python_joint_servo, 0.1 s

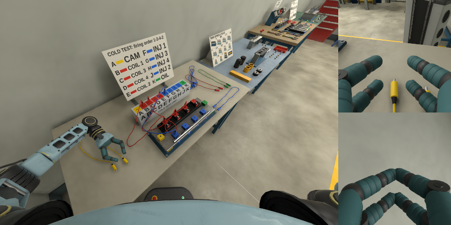R joints 43 71 -2 136 28 -10 105, 396 -170 1544, 51 60 61, -1 -71 71, 0, tips 19 -3 129, 19 6 130, -19 5 130, -19 -5 130. L joints 24 51 -45 74 118 -106 -30, 310 236 891, -61 -71 -34, -76 65 0, 30, tips 19 23 131, 19 -23 131, -19 -23 131, -19 23 131. Torso joints 766. Base. Head -2 52. Camera 128 -2 1459, 61 -2 -79, -4 -100 0
right.servo_j([0.756, 1.234, -0.030, 2.376, 0.486, -0.176, 1.825])
right.gripper.move(0.000)
right.move_thumb(0.019, -0.003, 0.129)
right.move_index(0.019, 0.006, 0.130)
right.move_middle(-0.019, 0.005, 0.130)
right.move_ring(-0.019, -0.005, 0.130)
left.servo_j([0.425, 0.886, -0.788, 1.295, 2.065, -1.845, -0.525])
left.gripper.move(0.030)
left.move_thumb(0.019, 0.023, 0.131)
left.move_index(0.019, -0.023, 0.131)
left.move_middle(-0.019, -0.023, 0.131)
left.move_ring(-0.019, 0.023, 0.131)
torso.move(0.766)
base.move(0.000, 0.000, 0.000)
head.move(-0.035, 0.909)

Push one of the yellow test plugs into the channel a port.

right.servo_j([0.755, 1.233, -0.030, 2.377, 0.485, -0.176, 1.824])
right.move_thumb(0.019, 0.022, 0.111)
right.move_index(0.019, -0.034, 0.097)
right.move_middle(-0.019, -0.034, 0.096)
right.move_ring(-0.019, 0.034, 0.096)
left.servo_j([0.431, 0.866, -0.796, 1.262, 2.039, -1.842, -0.548])
left.gripper.move(0.031)
head.move(-0.034, 0.909)
